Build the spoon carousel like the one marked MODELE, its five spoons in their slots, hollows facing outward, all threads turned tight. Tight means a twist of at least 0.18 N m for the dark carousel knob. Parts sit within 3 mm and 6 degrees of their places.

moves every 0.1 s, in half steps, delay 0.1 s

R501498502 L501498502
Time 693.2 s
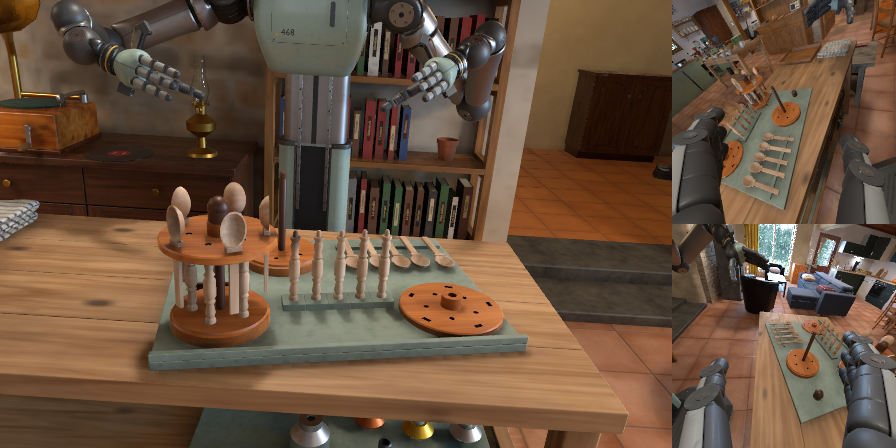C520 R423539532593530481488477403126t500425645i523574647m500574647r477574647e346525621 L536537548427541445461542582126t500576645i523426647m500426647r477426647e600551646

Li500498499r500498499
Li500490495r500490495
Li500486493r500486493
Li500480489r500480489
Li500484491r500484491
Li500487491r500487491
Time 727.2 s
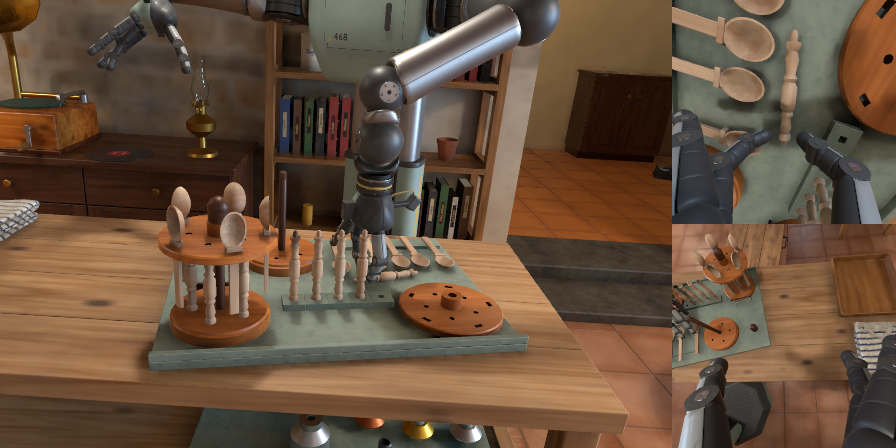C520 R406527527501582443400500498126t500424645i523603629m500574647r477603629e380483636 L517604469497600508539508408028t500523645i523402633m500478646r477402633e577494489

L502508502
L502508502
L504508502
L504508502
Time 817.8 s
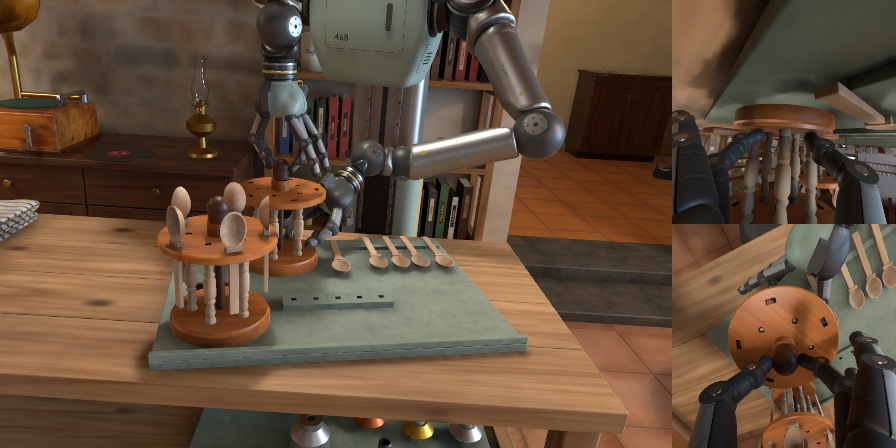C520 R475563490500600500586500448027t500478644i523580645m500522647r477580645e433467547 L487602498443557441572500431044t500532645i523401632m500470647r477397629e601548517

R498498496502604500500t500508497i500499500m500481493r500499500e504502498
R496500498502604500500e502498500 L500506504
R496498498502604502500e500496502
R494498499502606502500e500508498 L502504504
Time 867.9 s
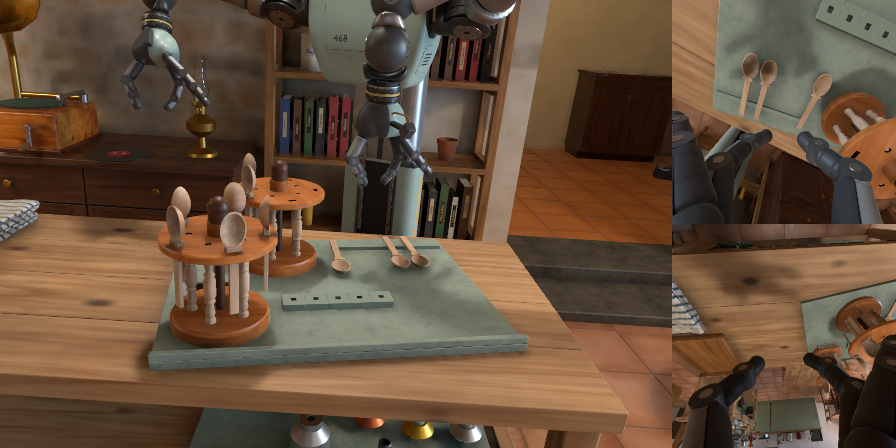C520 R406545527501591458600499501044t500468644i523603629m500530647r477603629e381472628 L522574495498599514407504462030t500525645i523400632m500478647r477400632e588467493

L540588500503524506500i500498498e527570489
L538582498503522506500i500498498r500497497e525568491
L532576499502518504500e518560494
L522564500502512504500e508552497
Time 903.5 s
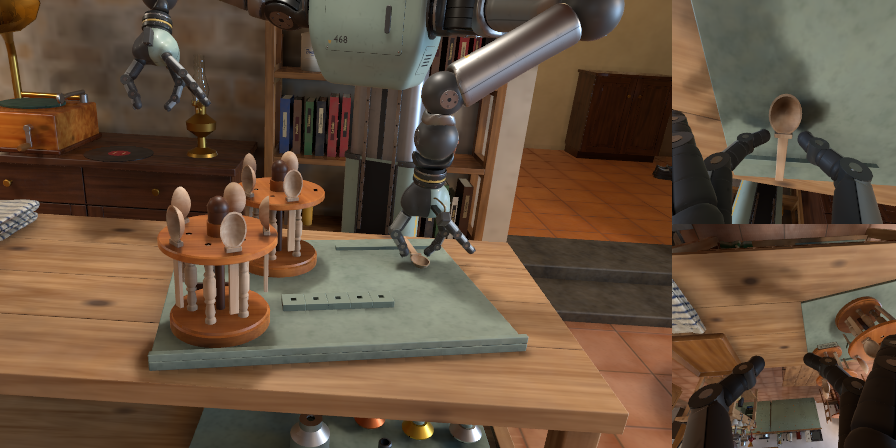C520 R406545527501591458600499501044t500468644i523603629m500530647r477603629e382472628 L544606497497598517402500482031t500525645i523397629m500477646r477399631e605491494

L500510500
L502510502
L502508502
L502498502
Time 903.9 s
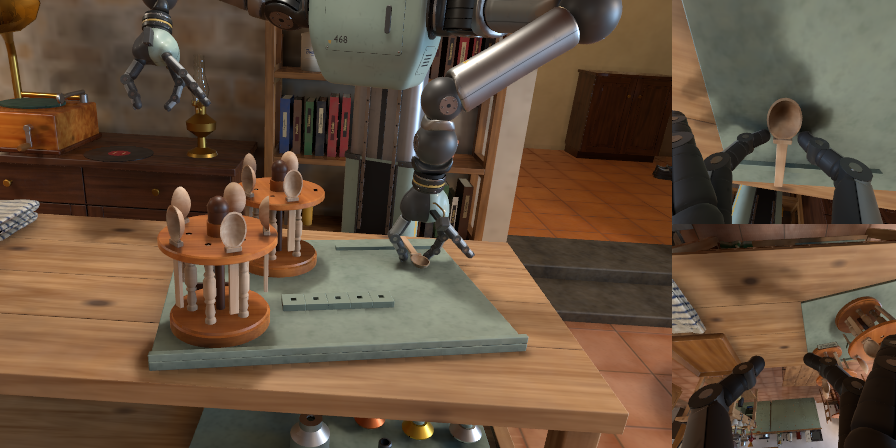C520 R406545527501591458600499501044t500468644i523603629m500530647r477603629e382472628 L543607496496598517402500482030t500525644i523397629m500477646r477399631e604492494

Lt500501501
hold
hold
hold
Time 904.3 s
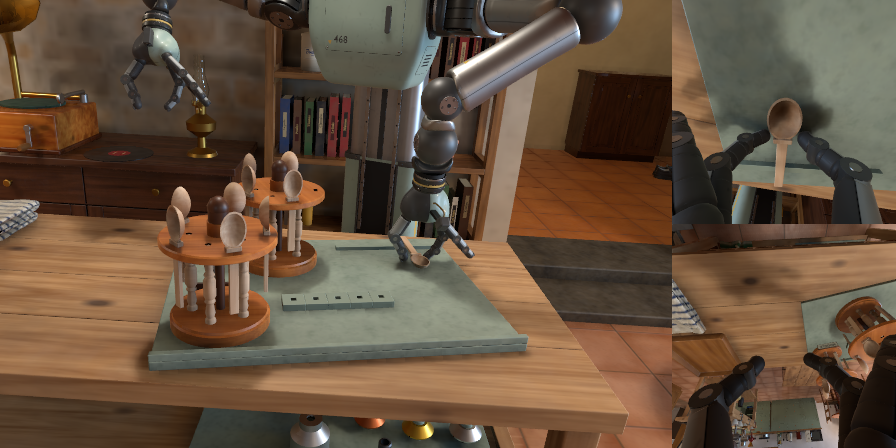C520 R406545527501591458600499501044t500468644i523603629m500530647r477603629e382472628 L543607496497598517402500482031t500525645i523397629m500477646r477400631e604492494

hold
Lt500499500r500498498
L502500502t500495500m500504500
Lm500507501
Lt500495500m500506501
Lt500495500m500504500
Lt500495500m500505500
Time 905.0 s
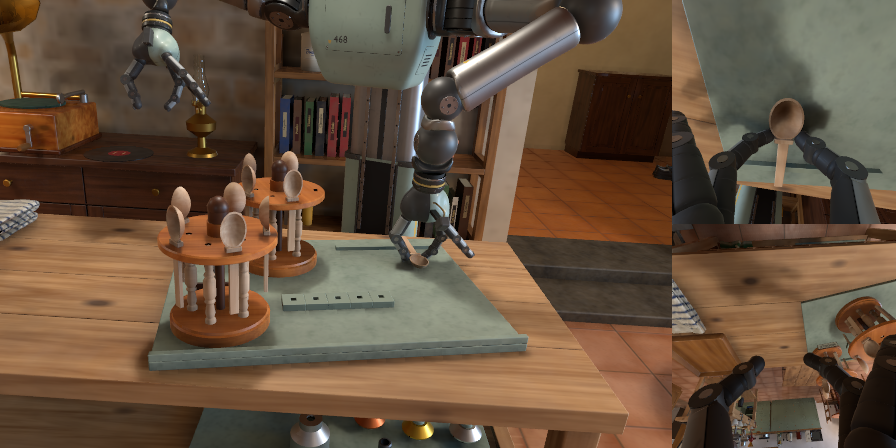C520 R406545527501591458600499501044t500468644i523603629m500530647r477603629e382472628 L543607496496598517402500482020t500520645i523397629m500482647r477400632e604492494

Lt500498500m500504499
Lt500496498i500502501m500509497r500499499
L502500502t500493497i500506505m500513495r500503502
L502496502i500506505m500512495r500506505
L502490502t500492497i500506505m500512496r500507505
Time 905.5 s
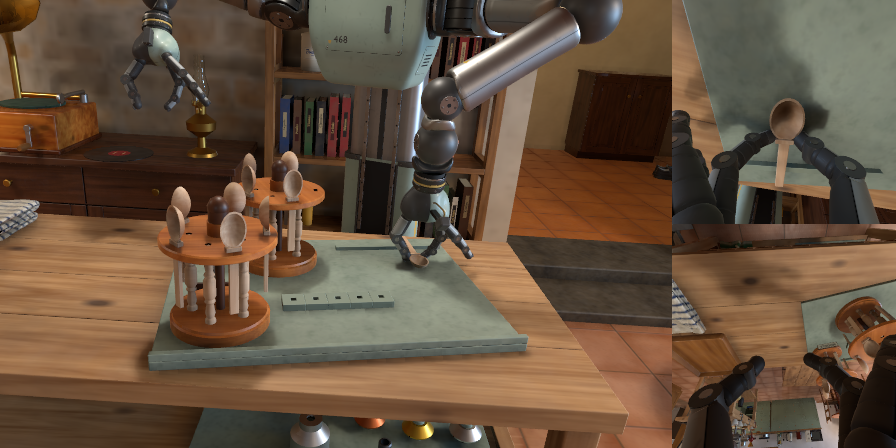C520 R406545527501591458600499501044t500468644i523603629m500530647r477603629e382472628 L544607496497598517402500482017t500519645i523402633m500484646r477406636e604492494

L500482502t500494498i500506505m500508497r500504503
L500476502t500496499i500507505m500505499r500501501
L500474502i500504503r500501500
L502478502i500501500m500506498r500498499
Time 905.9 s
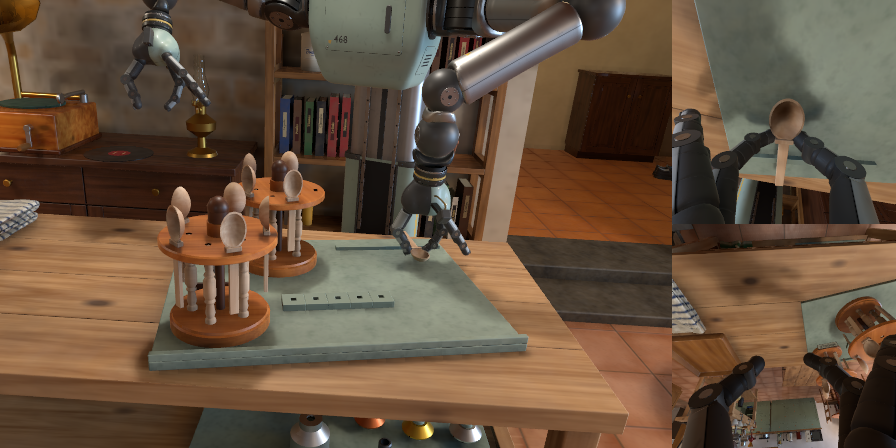C520 R406545527501591458600499501044t500468644i523603629m500530647r477603629e382472628 L544602496497599517402500482018t500519645i523409638m500483647r477409639e606490495

L502486502500498500500i500500499r500497498
hold
Li500502501
hold
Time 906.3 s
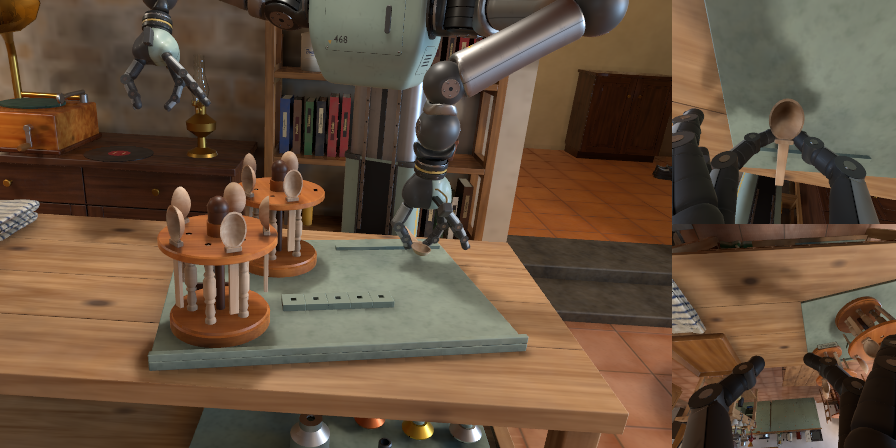C520 R406545527501591458600499501044t500468644i523603629m500530647r477603629e382472628 L544601496497598517402500481018t500519645i523411639m500484647r477405636e606489495

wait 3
L500500502
hold
hold
L496484500500486502500
L490468501500470504500
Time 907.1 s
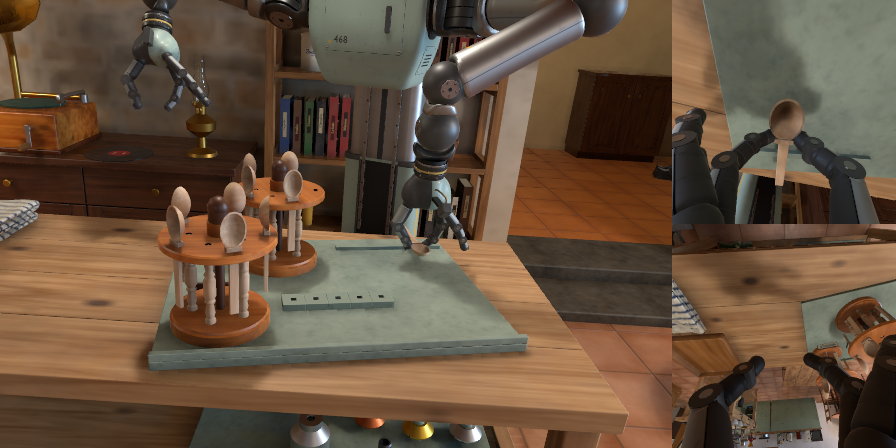C520 R406545527501591458600499501044t500468644i523603629m500530647r477603629e382472628 L543599496494598517403499474018t500519645i523411639m500484647r477405636e607489495

L486466501503454506500
L482470500505440508500
L478472498511434509500i500499500m500507498
L476472500517434510500i500501501m500508497e529500513
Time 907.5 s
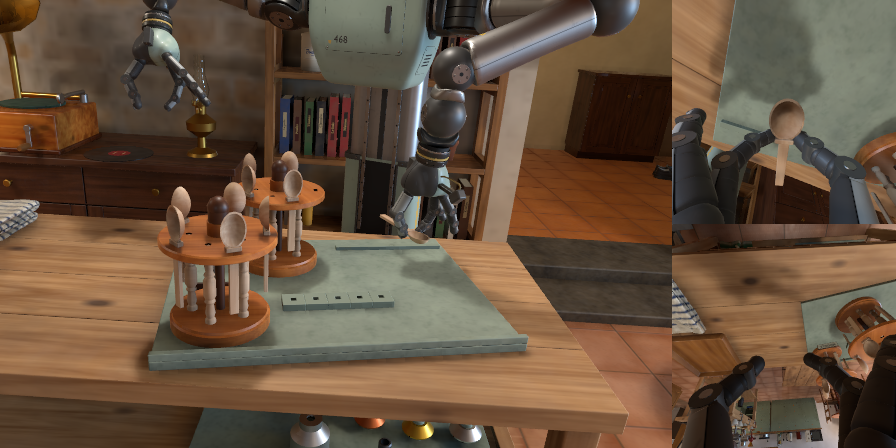C520 R406545527501591458600499501044t500468644i523603629m500530647r477603629e382472628 L538592496481597518425498434018t500519645i523410639m500484647r477405636e614489499

L478472500521434508500t500494498i500503502m500509497r500501501
L476472498521434508500i500505503m500510496r500503502
L476474500523434510500t500493498i500505503m500511496r500504503
L478472500525436512500t500492497i500506503m500512495r500504503
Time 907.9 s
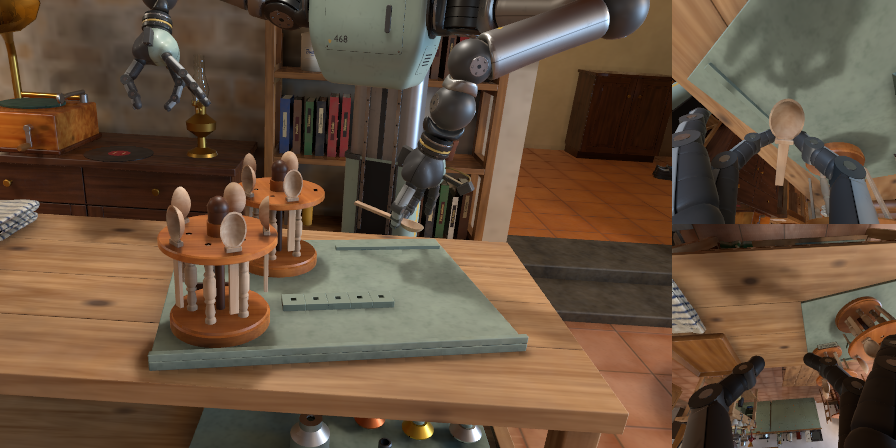C520 R406545527501591458600499501044t500468644i523603629m500530647r477603629e382472628 L533587495468592521460506409018t500519645i523414641m500484647r477409638e620490502

L478472500525436510500m500512496r500502501
L478472500525436510500i500505502
L476472500525436512500i500505502
L478474502527436511500t500493498r500503502e528502519
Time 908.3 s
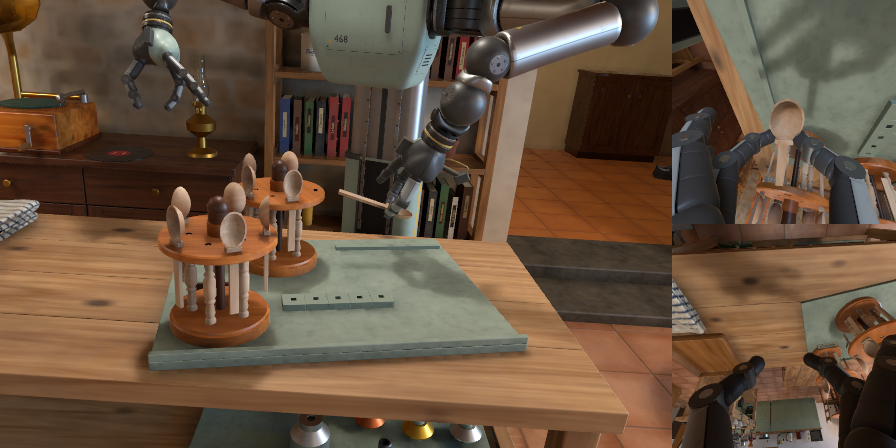C520 R406545527501591458600499501044t500468644i523603629m500530647r477603629e382472628 L526580495449584518511527404017t500519644i523421644m500484647r477411640e628493507

L478472500527436509500r500505503e524504518
L476472500529438509500e520508516
L476472502533440511500
L476470500535440511500
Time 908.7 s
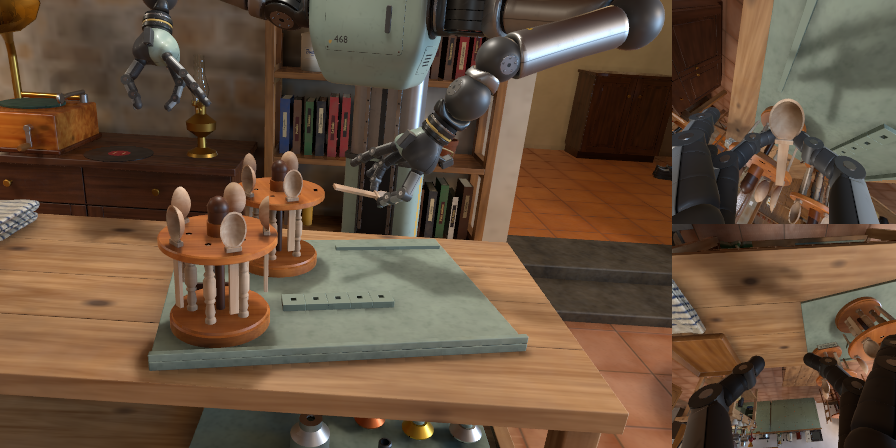C520 R406545527501591458600499501044t500468644i523603629m500530647r477603629e382472628 L521574494438578511545547424017t500519645i523422645m500484647r477415642e633494511

L476472500539444510500
L474472501541446512500r500502501
L476472500546450514500
L476472500548452515500
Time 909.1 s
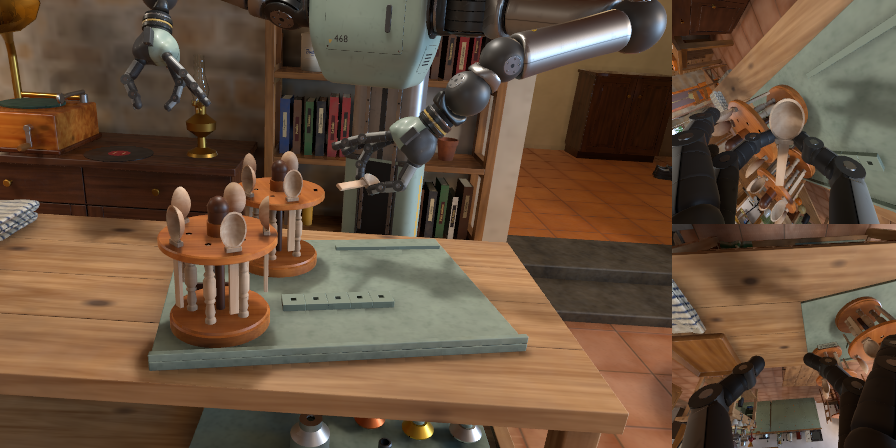C520 R406545527501591458600499501044t500468644i523603629m500530647r477603629e382472628 L516568494428569508563570467017t500519645i523422645m500484647r477417643e635496514

L476472500550456517500
L476474500552458519500
L476474498552458519500
L476474500552458519500e504502504
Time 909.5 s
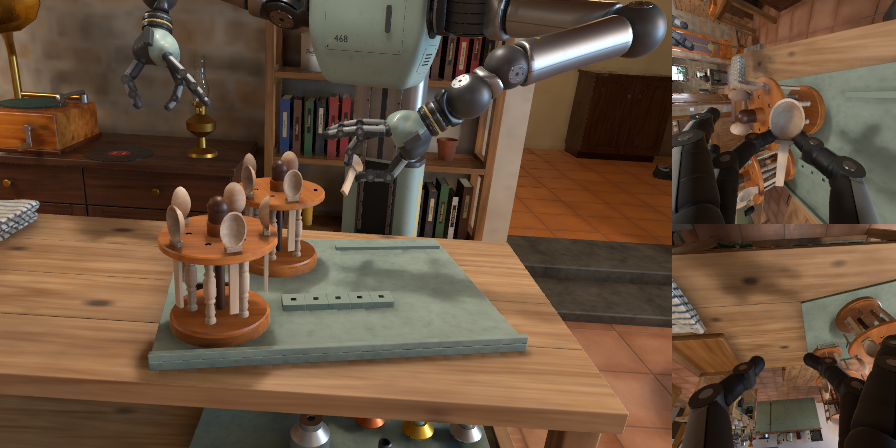C520 R406545527501591458600499501044t500468644i523603629m500530647r477603629e382472628 L510562493417556507556581517017t500519645i523422645m500484647r477417643e636498515

L476472502554460519500e504502504
L476470500554460519500
L476474502554460519500
L476474502552460521500
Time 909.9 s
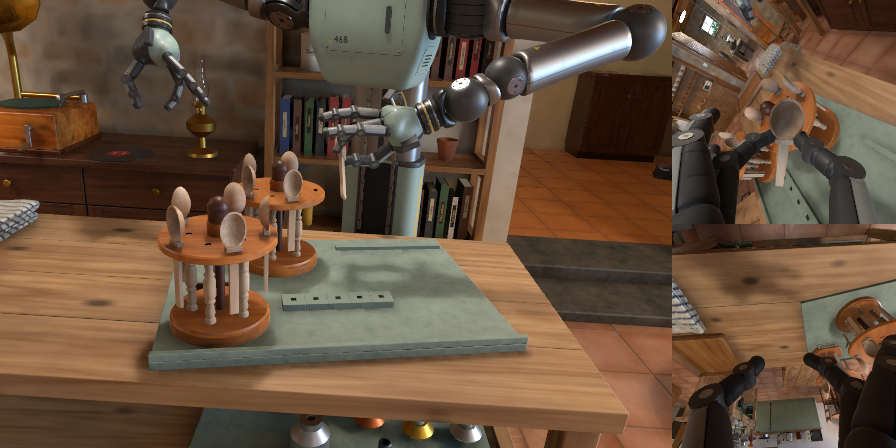C520 R406545527501591458600499501044t500468644i523603629m500530647r477603629e382472628 L504555493408540499529567568017t500519645i523422645m500484647r477417643e637499516

L476472500552460521500
L476472500556462521500
L474472503556466523500
L474472503556470523500
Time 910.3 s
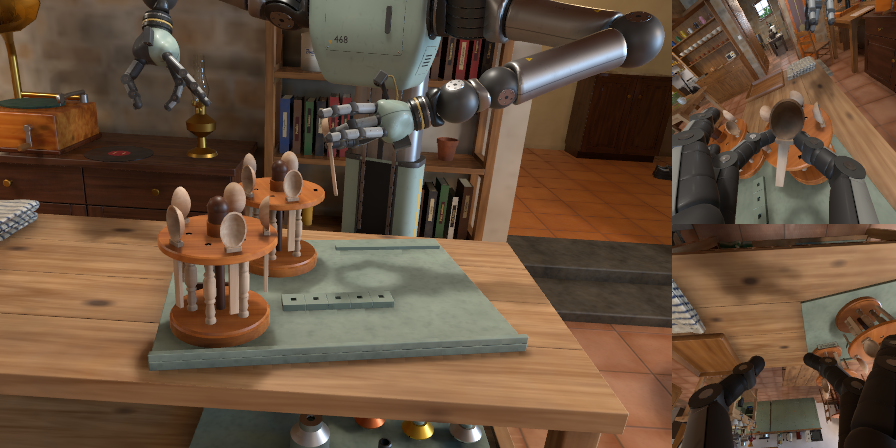C520 R406545527501591458600499501044t500468644i523603629m500530647r477603629e382472628 L499549492405529489502539592017t500519645i523422645m500484647r477417643e637503516

L476476500555476523500
L480484502549482523500
L488498501534488517500
L494512503519492510500t500493498m500510496r500501500
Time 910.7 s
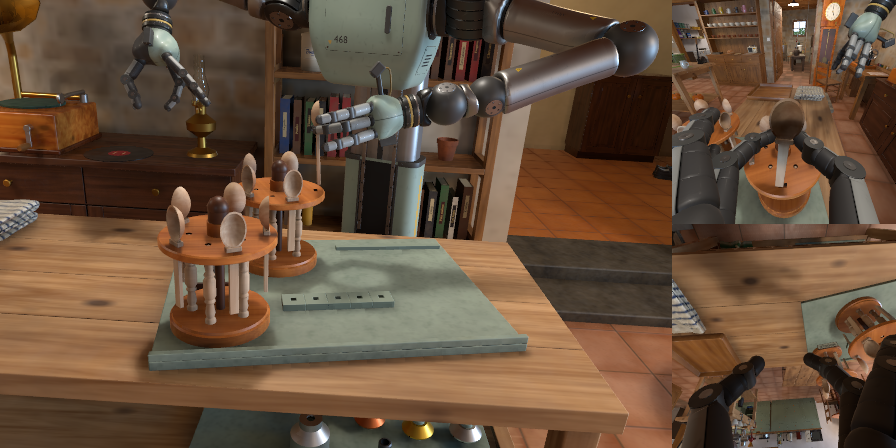C520 R406545527501591458600499501044t500468644i523603629m500530647r477603629e382472628 L494546492403519484485504599017t500519645i523422645m500484647r477417643e634506515

L498510502t500496499i500498499m500506498r500500499
L500504502i500494497m500505498r500498498
Li500492496r500495497
L500498502500500500500t500496499i500492496r500494497
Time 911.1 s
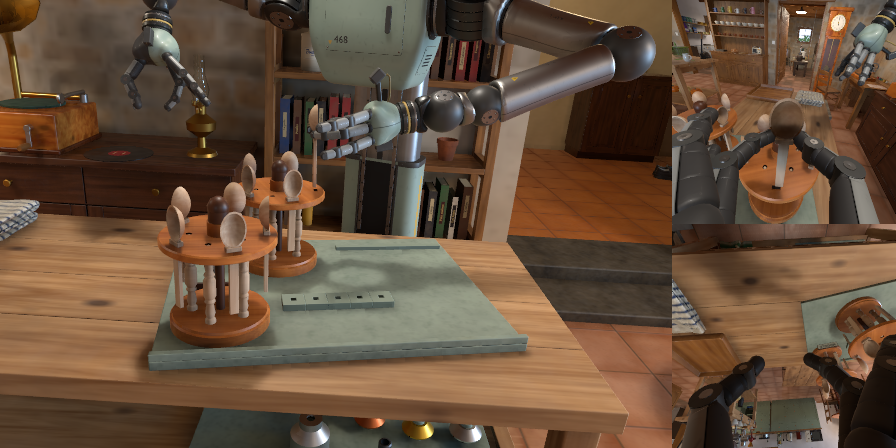C520 R406545527501591458600499501044t500468644i523603629m500530647r477603629e382472628 L494548492403518483483500599018t500519645i523418643m500484647r477416642e634508515

Li500494497m500506498r500495497
Re500490496 L502498502e496492498
L508502497500502502500i500497498r500497499
L512506495501502506500
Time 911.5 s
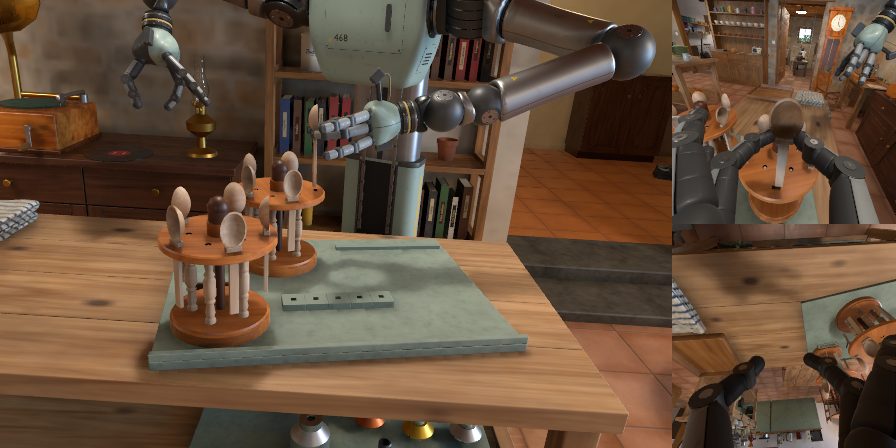C520 R406545527501591458600499501044t500468644i523603629m500530647r477603629e381471628 L495548491403517484484499599018t500519645i523412639m500483647r477410639e633507515

L508512497
L502510500r500497498
L500506502i500499500r500495496
hold
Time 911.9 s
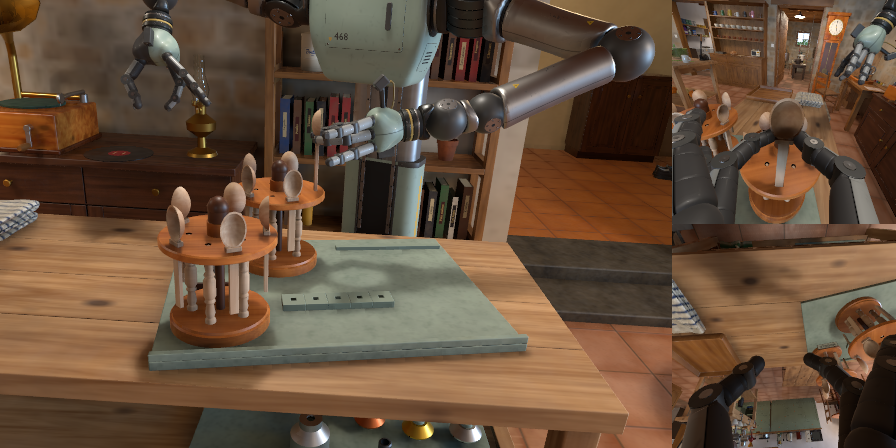C520 R406545527501591458600499501044t500468644i523603629m500530647r477603629e381471628 L495550491402515484484499599018t500519645i523410638m500483647r477407637e633508515

hold
hold
L502522502
L500546502
L500558502
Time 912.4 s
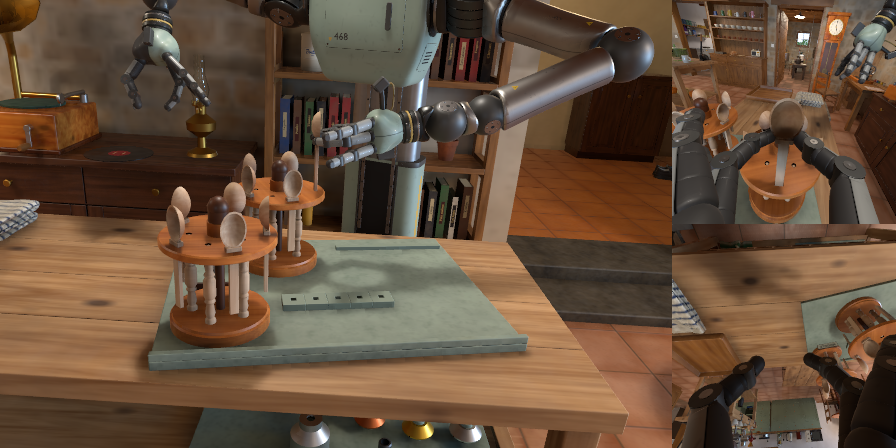C520 R406545527501591458600499501044t500468644i523603629m500530647r477603629e381471628 L495554491403516484484499599018t500519645i523410639m500483647r477408638e632511514

L500560502
L500556502
L500550504
L502540504e483516494
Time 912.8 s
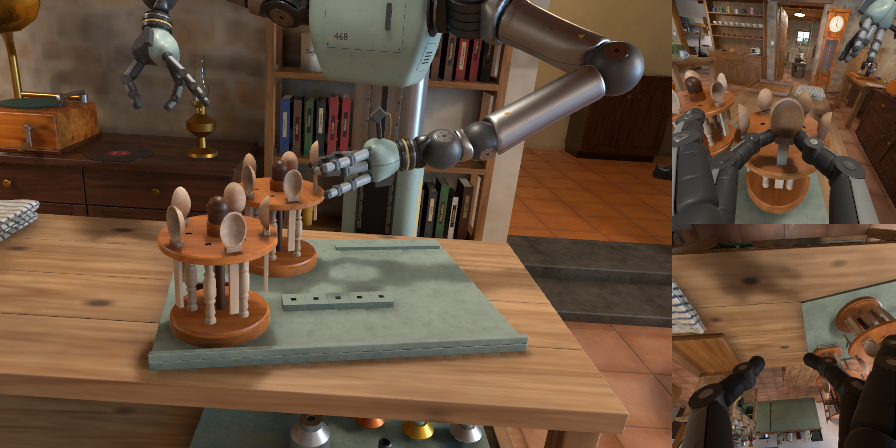C520 R406545527501591458600499501044t500468644i523603629m500530647r477603629e381471628 L495567491402515484484499599018t500519645i523410639m500483647r477408638e629517514

L502530504
L500514502
L500504502
hold
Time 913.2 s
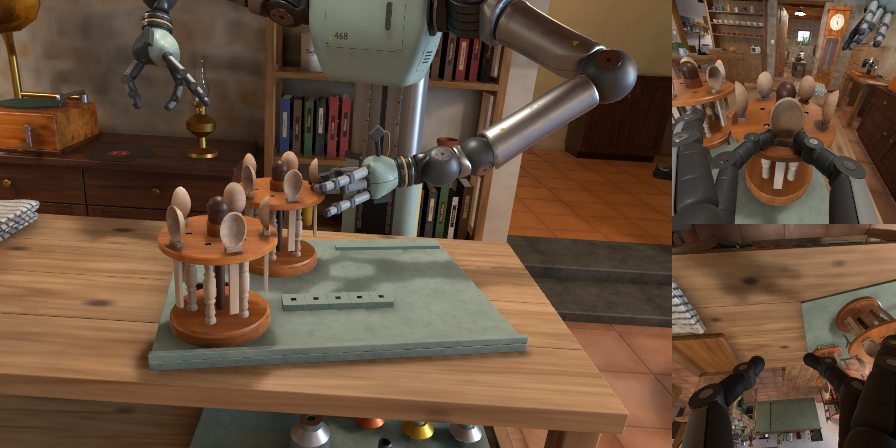C520 R406545527501591458600499501044t500468644i523603629m500530647r477603629e381471628 L495572491403515484484499599018t500519645i523410639m500483647r477408638e627518513

hold
hold
L500496502t500497499m500505499r500498498
Lt500499500m500502500r500499499
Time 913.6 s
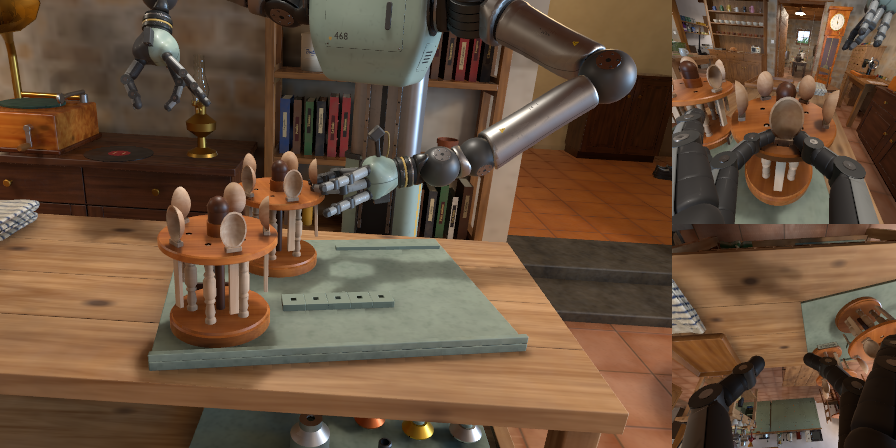C520 R406545527501591458600499501044t500468644i523603629m500530647r477603629e381471628 L495572491403516484484499599018t500519645i523410639m500483647r477408638e627518513

Lt500501500m500499500r500499500
hold
Lt500501500
Lt500502500m500499500r500499499
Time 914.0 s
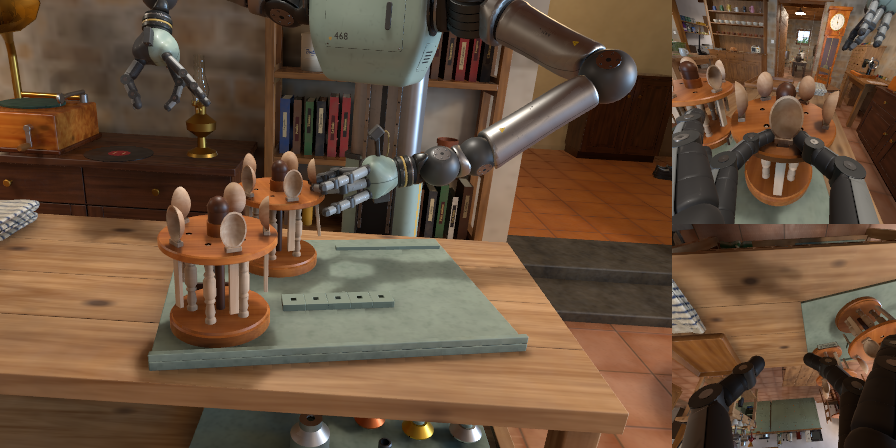C520 R406545527501591458600499501044t500468644i523603629m500530647r477603629e381471628 L495572491403516484484499599021t500520645i523410639m500482647r477408638e627518513

Lt500503500m500497500
Lt500507500i500496497m500493500r500497498
Lt500509500i500492494m500490500r500493495
Li500490493r500492494
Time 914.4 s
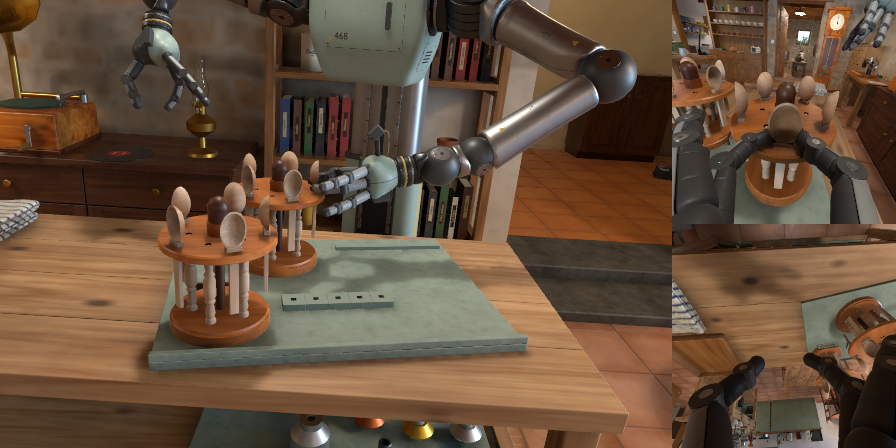C520 R406545527501591458600499501044t500468644i523603629m500530647r477603629e381471628 L495572491403516484484499599029t500524645i523408638m500478647r477406636e627518513

Li500492494r500494494
Li500495495r500496496
Lr500497497
Li500499499r500497498
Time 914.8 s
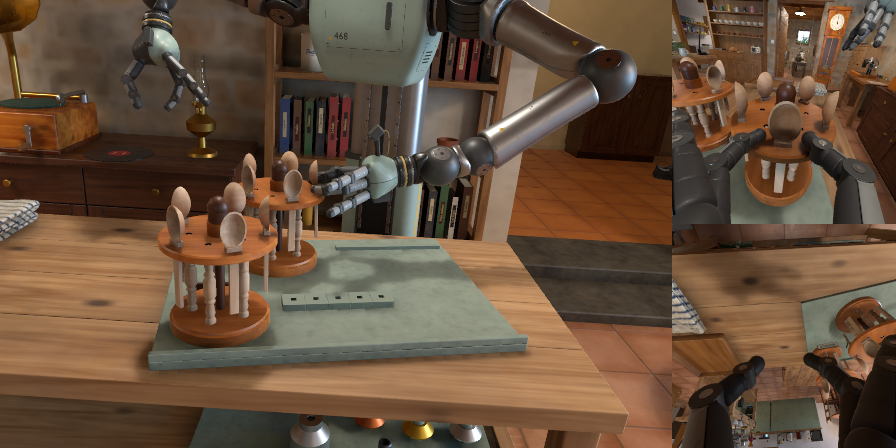C520 R406545527501591458600499501044t500468644i523603629m500530647r477603629e381471628 L495572491403516484484499599041t500530645i523400632m500471647r477402633e627518513

R504502502t500501501m500498500 L506498501i500496496r500498498
R522518500494494499500t500504501m500495500 L531492505i500496496r500496496
R544538498487490495500t500508500m500491500 L553482509498502496500
R562554496481486494500t500510500m500495500 L547464509486510479500i500498498
